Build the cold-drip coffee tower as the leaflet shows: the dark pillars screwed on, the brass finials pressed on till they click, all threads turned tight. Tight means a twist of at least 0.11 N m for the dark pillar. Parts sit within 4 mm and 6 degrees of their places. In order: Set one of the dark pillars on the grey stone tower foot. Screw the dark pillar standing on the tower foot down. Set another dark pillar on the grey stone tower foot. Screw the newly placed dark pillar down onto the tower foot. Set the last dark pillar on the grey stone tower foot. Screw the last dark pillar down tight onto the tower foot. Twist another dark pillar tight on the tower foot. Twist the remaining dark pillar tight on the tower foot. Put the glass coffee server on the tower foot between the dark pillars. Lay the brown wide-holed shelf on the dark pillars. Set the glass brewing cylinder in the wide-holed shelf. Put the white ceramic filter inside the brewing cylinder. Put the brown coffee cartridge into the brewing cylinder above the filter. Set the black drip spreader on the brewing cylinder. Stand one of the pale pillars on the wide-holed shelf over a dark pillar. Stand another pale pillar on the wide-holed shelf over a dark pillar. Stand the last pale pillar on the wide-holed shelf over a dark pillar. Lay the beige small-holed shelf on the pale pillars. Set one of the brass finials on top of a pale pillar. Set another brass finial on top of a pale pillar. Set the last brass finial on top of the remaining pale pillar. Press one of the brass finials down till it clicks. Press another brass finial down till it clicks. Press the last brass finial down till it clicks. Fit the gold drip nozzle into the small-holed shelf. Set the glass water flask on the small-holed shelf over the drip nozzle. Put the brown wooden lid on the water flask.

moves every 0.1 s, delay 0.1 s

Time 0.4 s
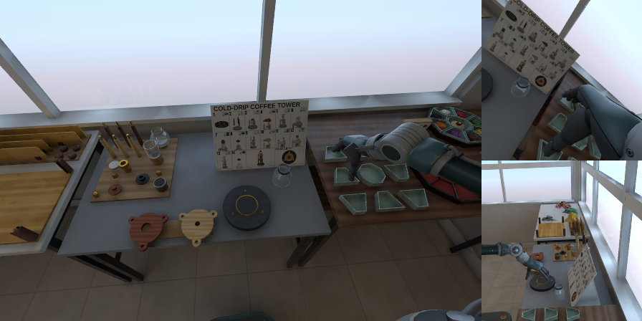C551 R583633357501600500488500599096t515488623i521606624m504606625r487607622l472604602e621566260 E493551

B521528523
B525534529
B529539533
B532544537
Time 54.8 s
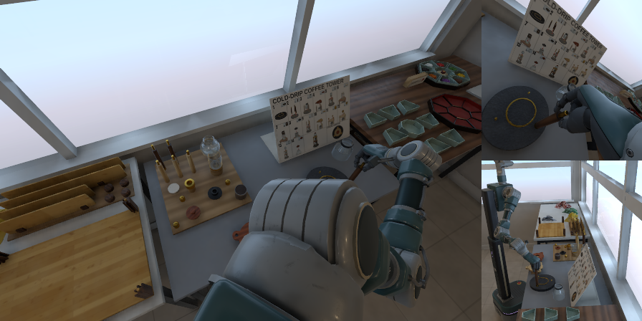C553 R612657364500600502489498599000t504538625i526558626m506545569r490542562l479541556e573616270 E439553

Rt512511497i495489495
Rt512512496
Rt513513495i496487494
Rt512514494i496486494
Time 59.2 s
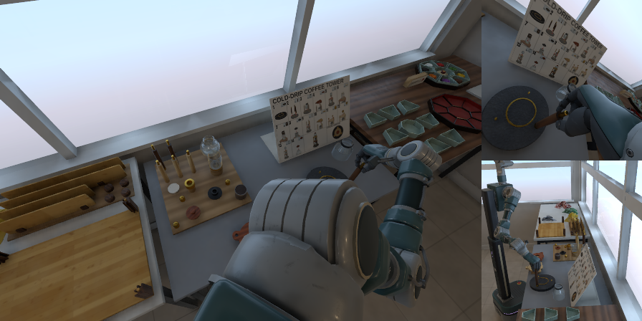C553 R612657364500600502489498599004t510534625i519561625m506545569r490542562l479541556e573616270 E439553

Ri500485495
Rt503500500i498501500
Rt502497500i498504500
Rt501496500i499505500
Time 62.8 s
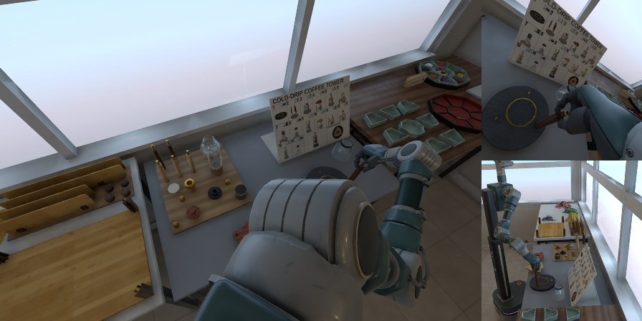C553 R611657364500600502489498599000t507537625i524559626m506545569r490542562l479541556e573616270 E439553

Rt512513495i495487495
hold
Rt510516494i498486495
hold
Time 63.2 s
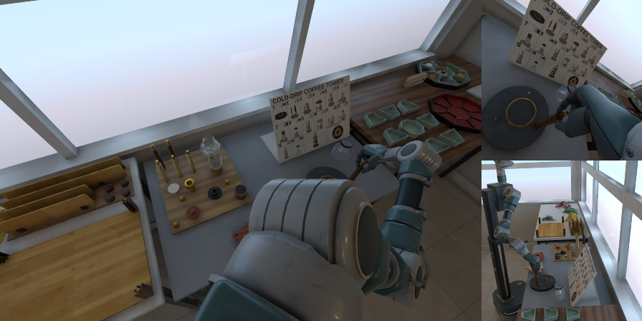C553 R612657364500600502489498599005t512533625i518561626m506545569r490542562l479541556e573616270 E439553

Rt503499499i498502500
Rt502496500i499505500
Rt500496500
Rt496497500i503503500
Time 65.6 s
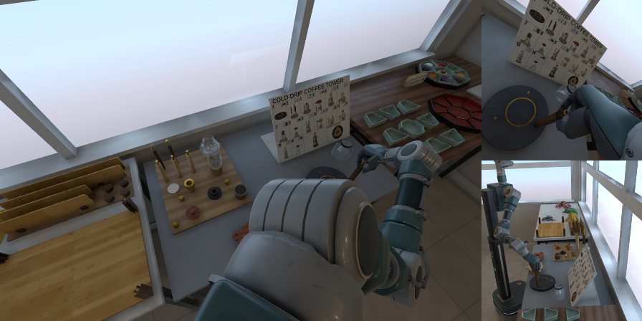C553 R612658364500600502489498599005t510533624i516562625m506545569r490542562l479541556e572616269 E439553

Rt502497500
Rt499498500
hold
Rt500501500
Rt499499500i500499500m500500502r500499503l500499501
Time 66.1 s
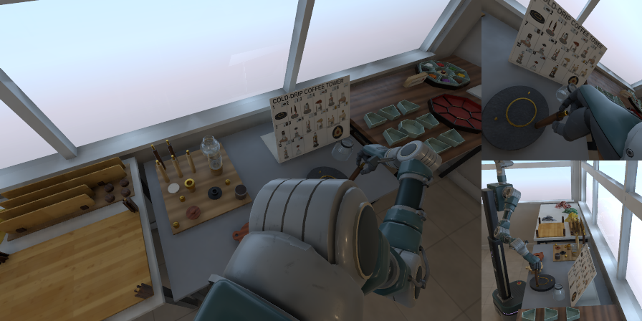C553 R611658364500600502489498599012t516529624i515567625m506545569r490542562l479541556e573616270 E439553

Rr500498504l500500502
Rt499497500i500501500m500500502l500500502
Rt500492500i500507500m500500502l500500502
Rt500491500i500508500
Rm500500502
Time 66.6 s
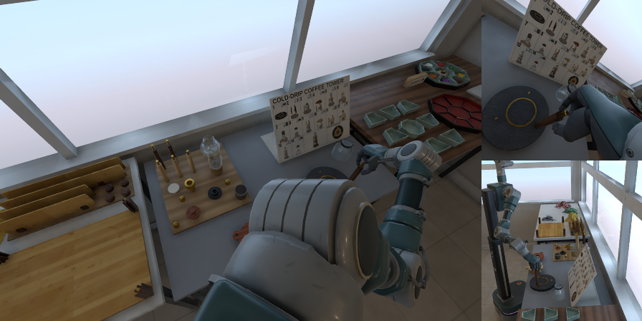C553 R612658364500600502489498599016t515526624i515569625m507545572r490540566l478541558e573616270 E439553

Rm500499501l500499501
Rm500499502
hold
R499493499l501499501
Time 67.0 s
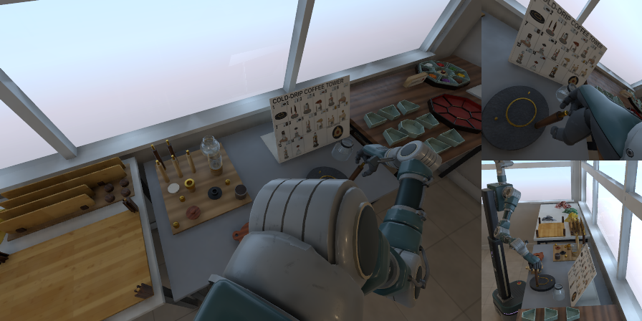C553 R612658364500600502489498599026t515519624i515575625m507544574r490540566l478540559e573616270 E439553

R499484500
R497470500l501500500
R493460501
R478462504
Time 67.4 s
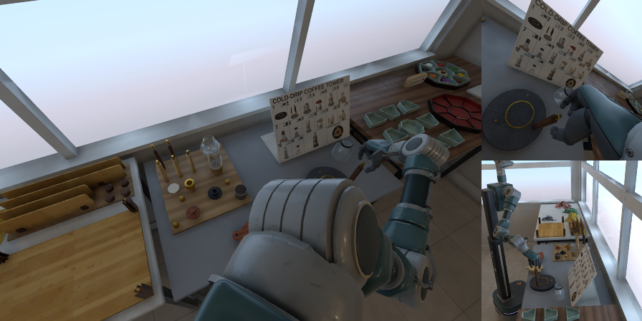C553 R611649364500600502489498599026t515518624i515575625m507544575r490540566l479539560e574615269 E439553

R461472507
R449483508500499500500
R445489509e487512504
R444493509499499500500e485513508
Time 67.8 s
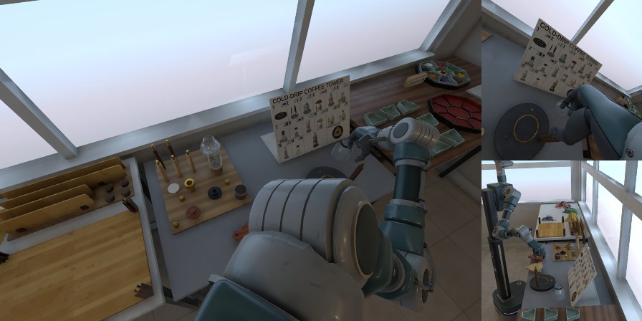C553 R595638367501600503488497599026t515518624i515575625m507544575r490540566l479539560e574615268 E439553

R445495509499499500500
R445496509500498500500
R445497509
R444497509500499500500
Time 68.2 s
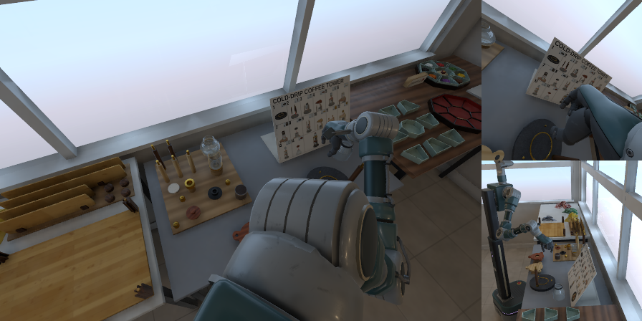C553 R572636371501600502487498599026t515518624i515575625m507544575r490540566l479539560e568620270 E439553

R444497509500499500500
R444498509500498500500
R445499509
R445499509
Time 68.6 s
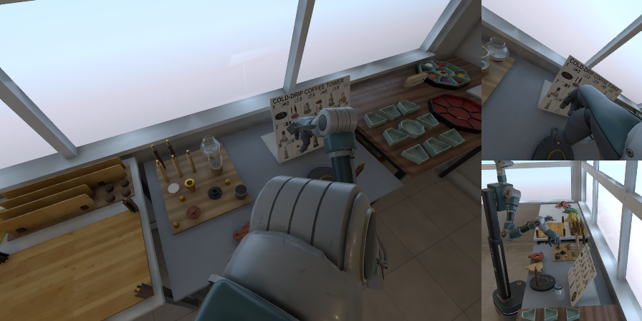C553 R546636376501600503485498599026t515518624i515575625m507544575r490540566l479539560e561625278 E439553

R444499509499499500500
R444499509499498500500
R445499509500498500500
R445499509
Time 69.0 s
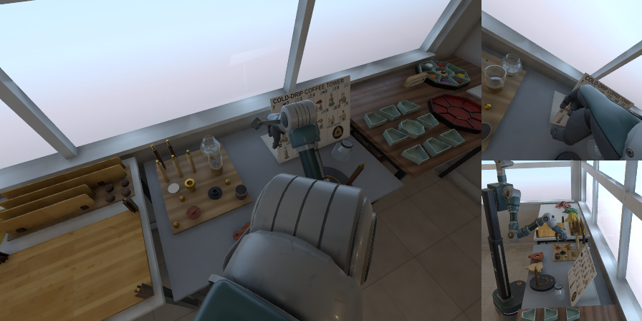C553 R526636379501600502483499599026t515518624i515575625m507544575r490540566l479539560e555627285 E439553

R445500508500499500500
R445500508500498500500
R445501508
R445501508500499501500
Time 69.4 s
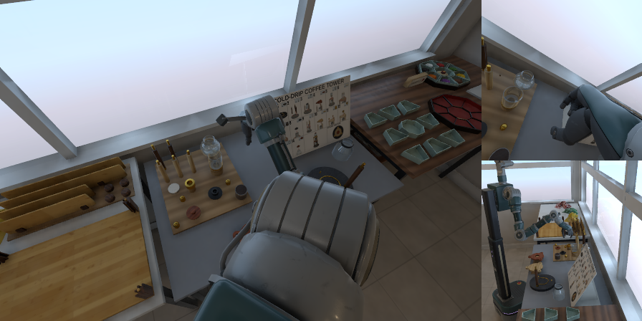C553 R503636383502600502482499598026t515518624i515575625m507544575r490540566l479539560e545628294 E439553

R445501508500498501500
R446501508
R446501508500499500500
R446501507500499500500
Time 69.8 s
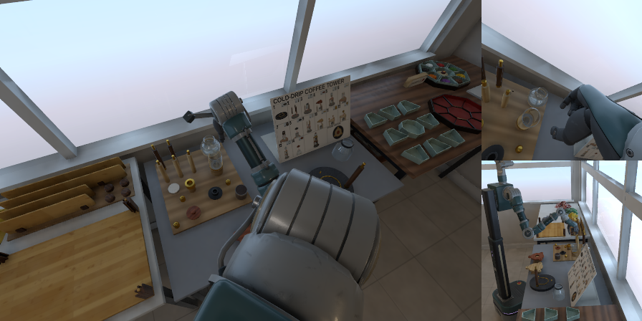C553 R480637387501600501480499598026t515518624i515575625m507544575r490540566l479539560e531628304 E439553

R446502507
R446503507501499500500
R446504507501498500500
R447505507
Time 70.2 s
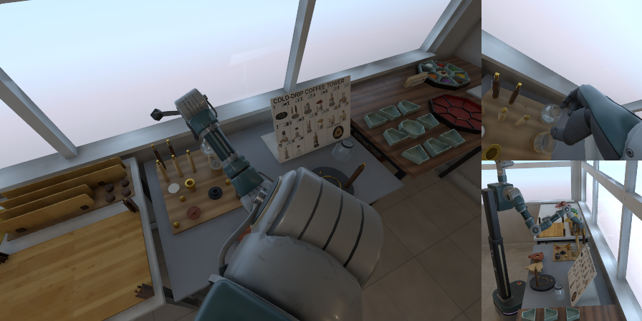C553 R457638391502600502479499598026t515518624i515575625m507544575r490540566l479539560e516626311 E439553

R447506507500499501500
R450510507
R454513506
R468516503
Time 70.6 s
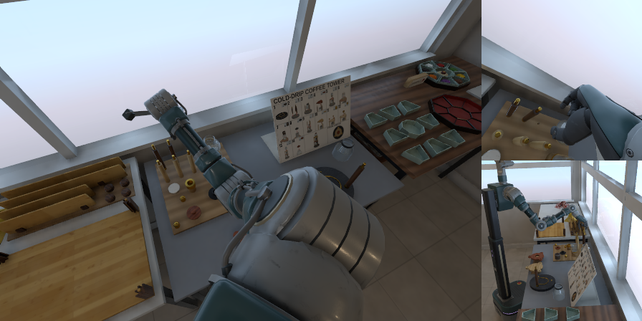C553 R436642395502600501477500597026t515518624i515575625m507544575r490540566l479539560e499621315 E439553

R483516501
R494511499
R499504499
hold
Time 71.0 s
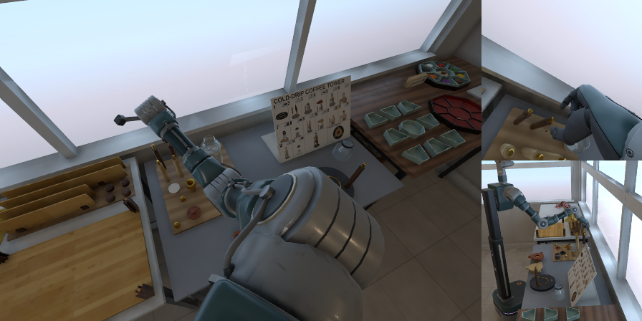C553 R429648396501600501477499597026t515518624i515575625m507544575r490540566l479539560e493619315 E439553

R501499499500499500500
hold
R501499499
hold
hold
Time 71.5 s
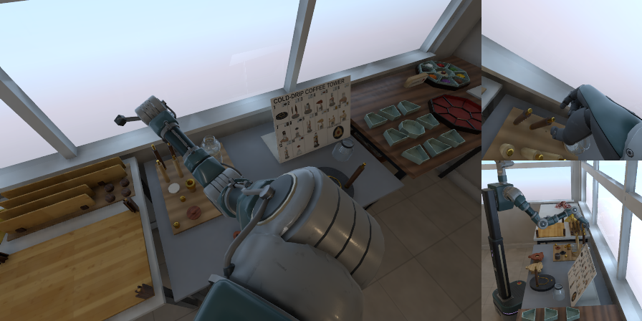C553 R429648396501600501476499597026t515518624i515575625m507544575r490540566l479539560e493618315 E439553

R501499498
R502499497
hold
hold
hold
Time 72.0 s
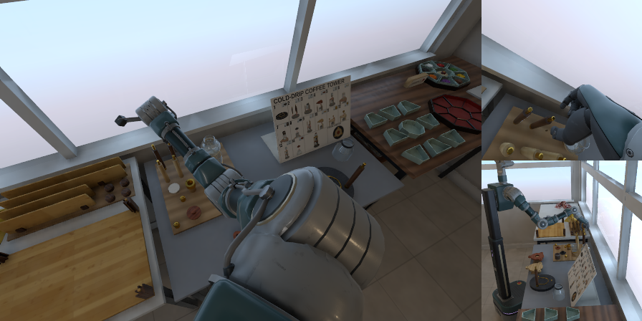C553 R429648396501600501476499597026t515518624i515575625m507544575r490540566l479539560e493619315 E439553

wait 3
R501505499t500505500i500495500
R501513498
R501523498t500505500i500495500
R500527498t500504500i500495500
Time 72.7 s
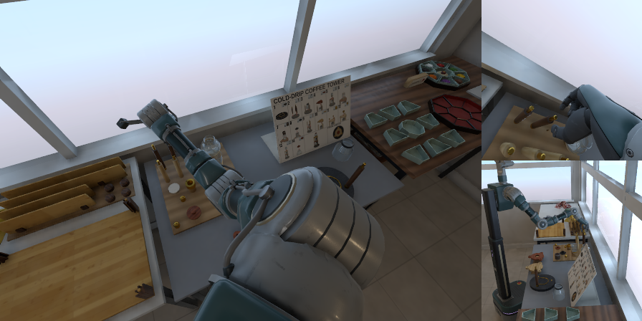C553 R429653396501600501476499597019t515523624i515571625m507544575r490540566l479539560e494620314 E439553

R500525498t500504500i500495500
R500518498t500504500i500495500
R501509498t500504500i500495500
Rt499505500i500495500
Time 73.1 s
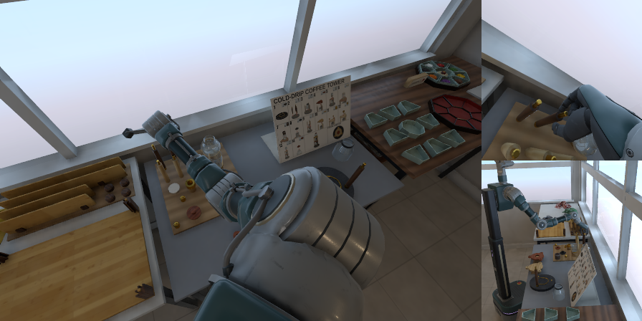C553 R429662396501600501476499597013t515527624i515566626m507544575r490540566l479539560e494621313 E439553

Ri500495500
Rt500505500i501494500
Rt500502499i500497499
Rt501507498i501492498m500500498r500501499l500500499
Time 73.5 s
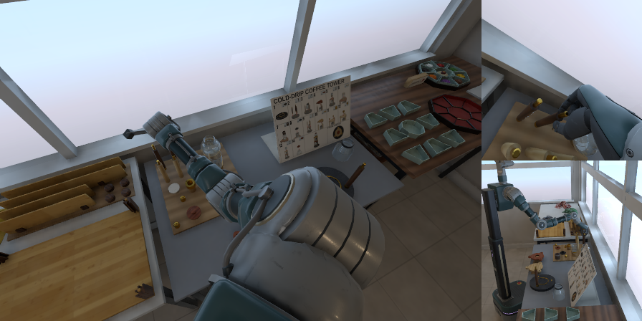C553 R429662396501600501476499597008t515530625i515562626m507544575r490540566l479539560e494621313 E439553

Rt502513496i502488495m500500497r500500497l500500497
Rt502515495i502486495
Rt502516495m500500497r500500497
Rm500500497r500500497l501501498
Rt501515496m500500497l501501498
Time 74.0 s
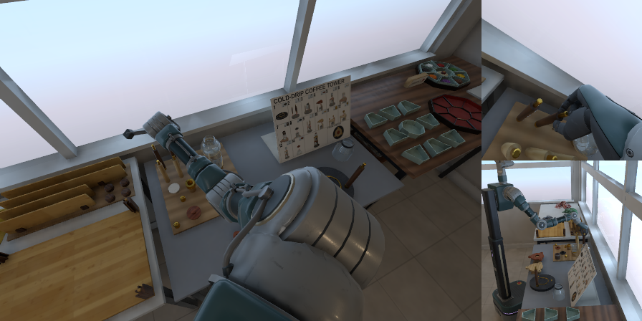C553 R429662396501600501476499597006t515531624i516560625m507544571r490540563l479539557e494621312 E439553

Rm500500497r500500497l501501498
R500497499m500500497r500500497l500500498
R500490499
R501481499m500500497r500501497l500500498
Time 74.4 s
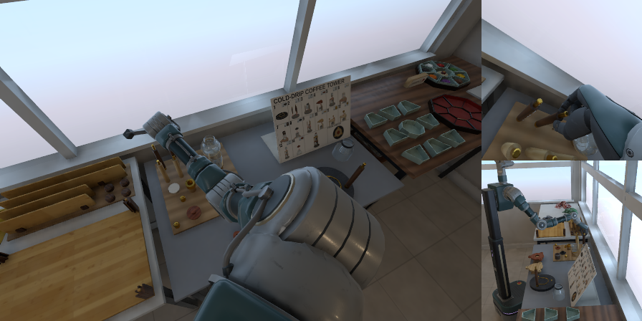C553 R429662396501600501476499597006t515531624i516560625m507544568r490540560l479540554e494621312 E439553

R503467499
R507457500m500500497l500501498
R516452502
R527454503t502515496m500501498r500501499
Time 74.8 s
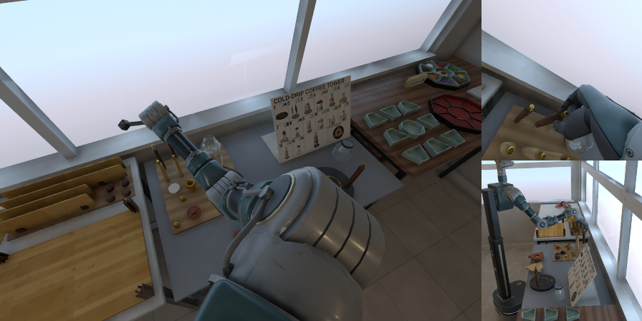C553 R430650396501600501476499597006t515531624i516560625m507544565r490541557l479541552e494620314 E439553

R538462504
R545470504
R550478503r499502499l500501499
R552483501
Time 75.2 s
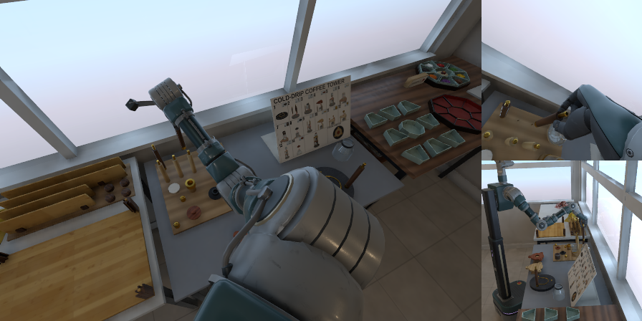C553 R445633398501600501477499597007t515531624i516560625m507545563r490542556l478541551e502620318 E439553

R554488500
R555491499
R555494498
R555495498
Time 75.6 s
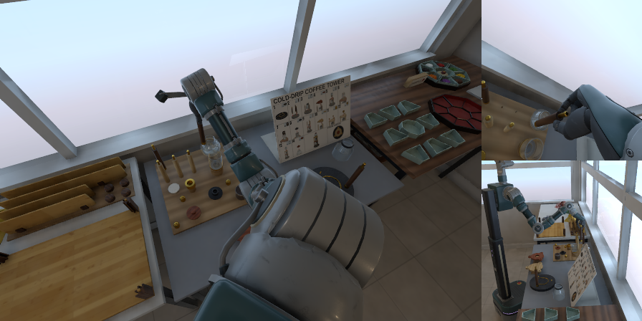C553 R467628398501600501476499597007t515531624i515560625m507545563r490543556l478542550e516622317 E439553

R555497497
R555499497
R555500496
R555500495
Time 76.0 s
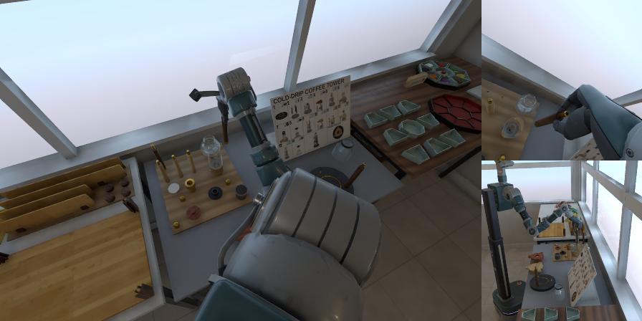C553 R493627397501600501476499597007t515531624i515560625m507545563r490543556l478542550e533624311 E439553

R555501494
R555502494
R555503494
R554503493
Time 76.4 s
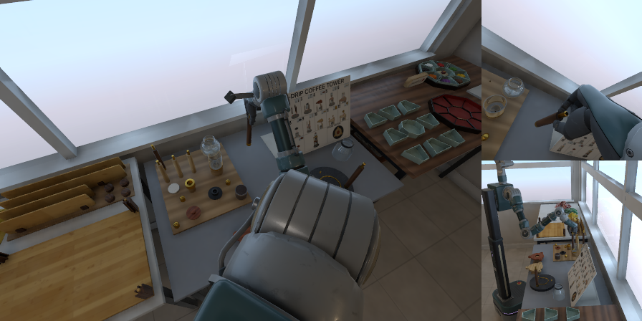C553 R513627396501600501476499597007t515531624i515560625m507545563r490543556l478542550e541624306 E439553

R554504492
R554505492
R554505491
R553506491
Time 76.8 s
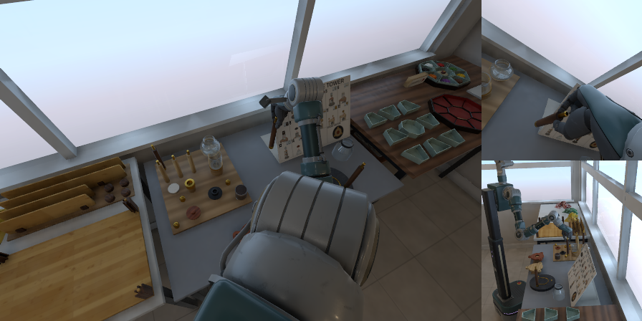C553 R536629393501600501476499597007t515531624i515560625m507545563r490543556l478542550e550624300 E439553

R553507490
R553509489
R552510489
R551511488
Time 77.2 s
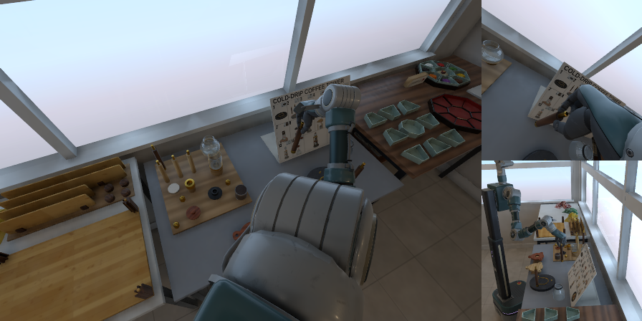C553 R558633389501600501476500597007t515531624i515560625m507545563r490543556l478542550e558623293 E439553

R550515487
R547519486
R540525486
R530530488
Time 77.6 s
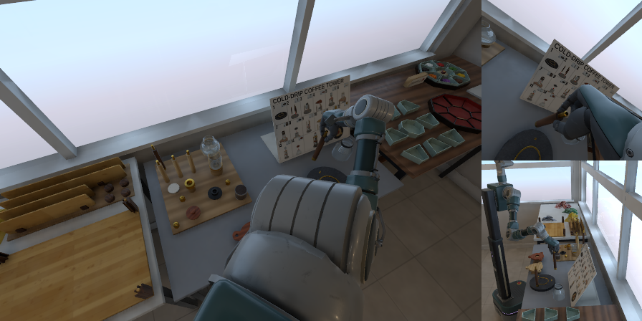C553 R579639384501600500476500597007t515531624i515560625m507545563r490543556l478542550e564620288 E439553

R516528492
R505522496
R499511499
hold
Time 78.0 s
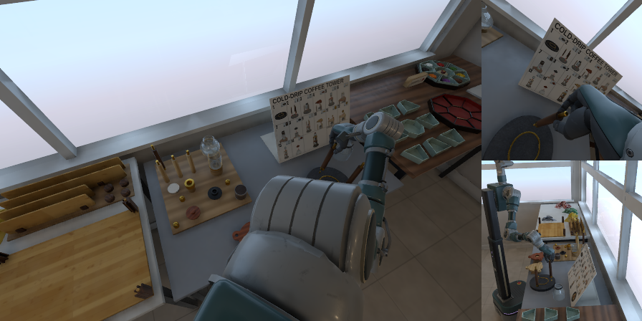C553 R588650381501600500476500597007t515531624i516560625m507545563r490543556l478542550e564621284 E439553

hold
hold
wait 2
R497499500
hold
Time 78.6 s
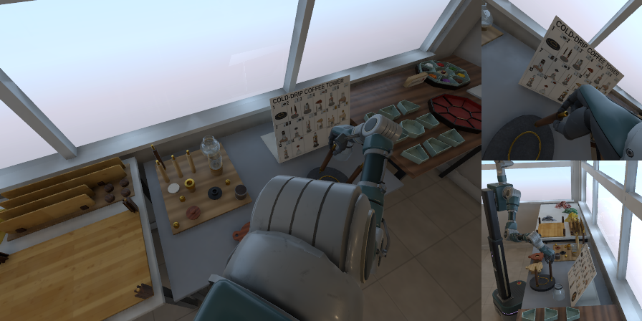C553 R588651381502600500476500597007t515531624i515560625m507545563r490543556l478542550e564621284 E439553

hold
hold
hold
hold
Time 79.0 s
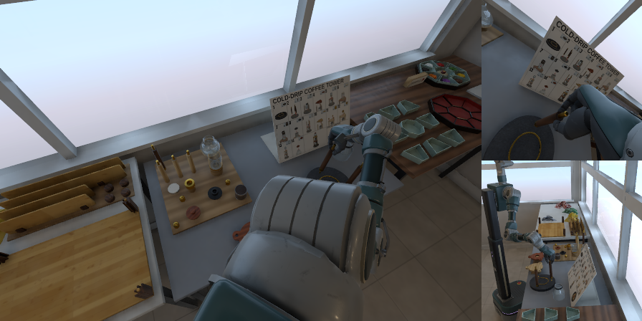C553 R588651381502600500476500597007t515531624i516560625m507545563r490543556l478542550e564621284 E439553

hold
R498502500
R498505502499500500500
R499505501
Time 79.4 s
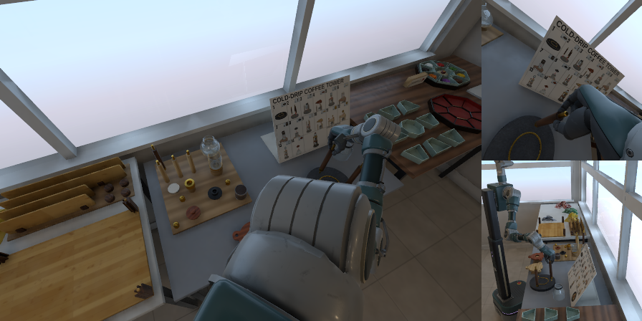C553 R588652381502600500476500597007t515531624i515560625m507545563r490543556l478542550e564622284 E439553

R499503501499500500500
hold
hold
hold
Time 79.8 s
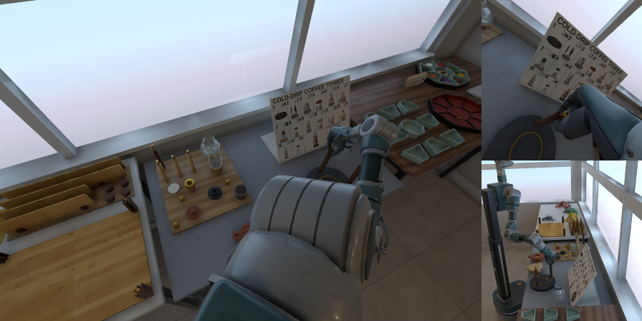C553 R588654382501600499476502597007t515531624i515560625m507545563r490543556l478542550e564621285 E439553

hold
hold
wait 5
R499500499
R500501499
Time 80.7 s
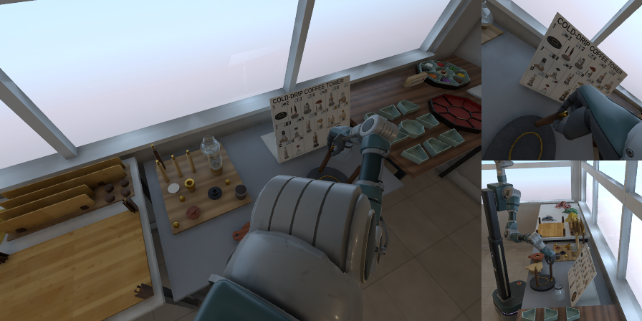C553 R588654382501600499476501597007t515531624i516560625m507545563r490543556l478542550e564621285 E439553

hold
R499501499
R499503500
R499504499
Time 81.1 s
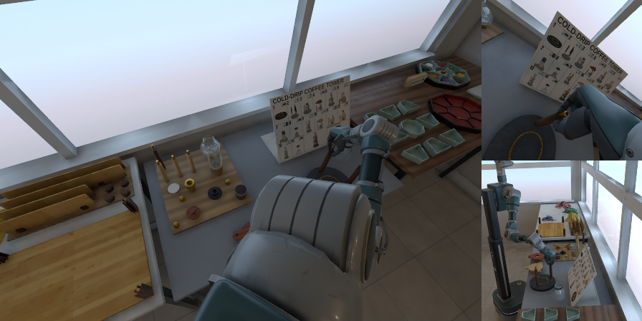C553 R588654381501600499476501597007t515531624i515560625m507545563r490543556l478542550e564621285 E439553

R499504499
R498505499
R498505500
R499503500
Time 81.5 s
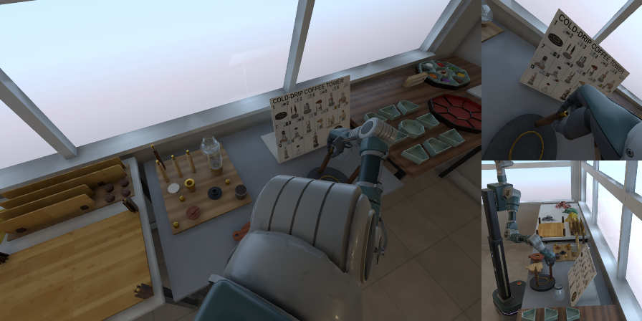C553 R588657382501600499476501597006t515531624i515561625m507545563r490543556l478542550e563622285 E439553

R499499499
hold
hold
hold
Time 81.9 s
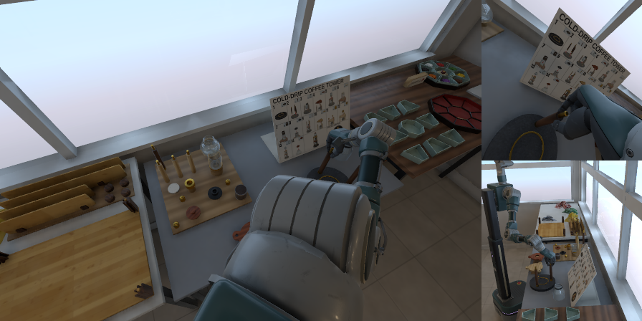C553 R588657382501600499476501597006t515531624i515561625m507545563r490543556l478542550e563622285 E439553

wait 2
Ri502485495
Rt501503499i501497499m500500502r500500501l500500501
Rt500495500i500505500r500499502l500499502
Rt497496500i502504500m500500503r500499503
Rt492498500i507502500m500500503l501499502
Rt488503500i511497500r500500502
Rt488506500i512494500l501500502
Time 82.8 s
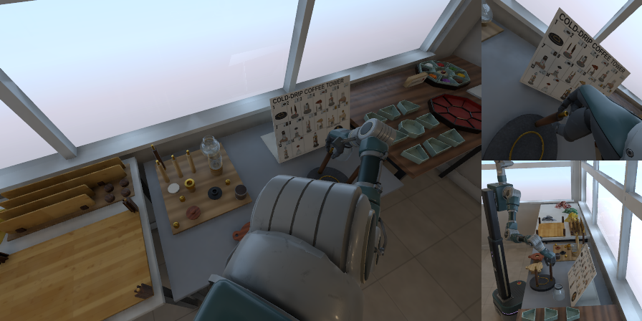C553 R588657381501600499476501597012t512528624i518565625m507545566r490542558l478541553e563622285 E439553

Rt494508500i507493500m500500501r500500501
Rt502510499i499490498m500500501r500500501
Rt510514498i494486496
Rt512514498i493485495m500500501r500500501
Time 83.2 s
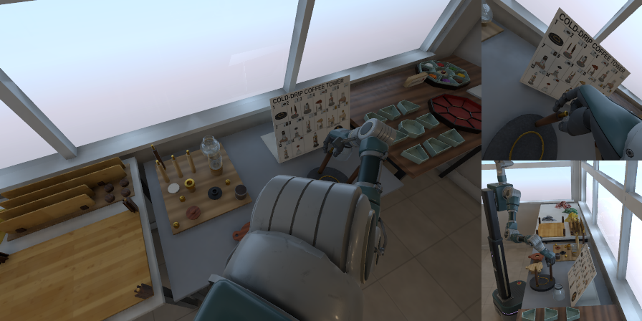C553 R588657381501600499476501597001t502535624i529557625m507545568r490542560l478541554e563622285 E439553

Rt512508499i494489496
Rt512508498m500500501l500500501
Rt512509498i494489495
Rt512511496i494488494
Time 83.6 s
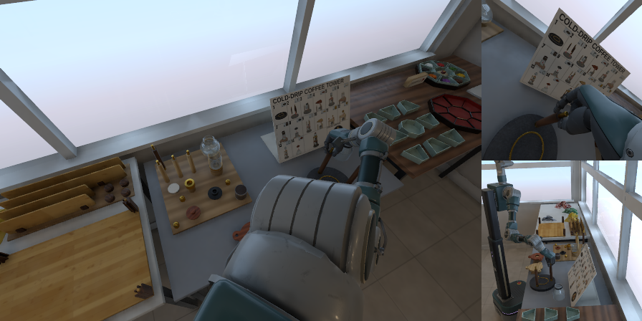C553 R588657382501600499476501597000t506536625i526557626m507545569r490542561l478541555e563622285 E439553

Rt512511496
Rt511512495i496487494
Rt510514495i497486495m500500501
Rt509515495r500499501
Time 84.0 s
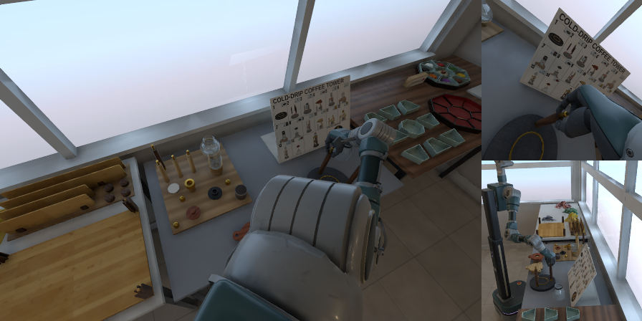C553 R588657382501600499476501597004t511533625i520560626m507545569r490542561l478541555e563622285 E439553

hold
Rt502497500i499502500
Rt501495500i499504500
Rt499495500
